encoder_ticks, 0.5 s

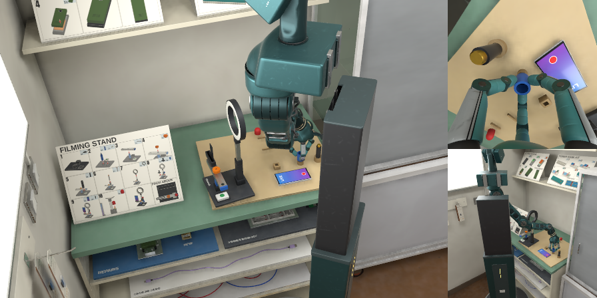R joints 79 31 45 -37 -52 -117, 125 -501 62, -1 0 -100, 58 82 -1, 23, tips 0 -20 151, 17 10 151, -17 10 151. Torso joints 830. Base. Camera -242 1002 1375, 33 -70 -64, -93 -37 -7
2945,2398,2564,1630,1456,719,23,0,-20,151,17,10,151,-17,10,151,830,0,0,2048

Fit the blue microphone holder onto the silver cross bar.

2905,2237,2935,1697,1279,603,8,0,-9,146,3,1,144,-3,2,144,830,0,0,2048
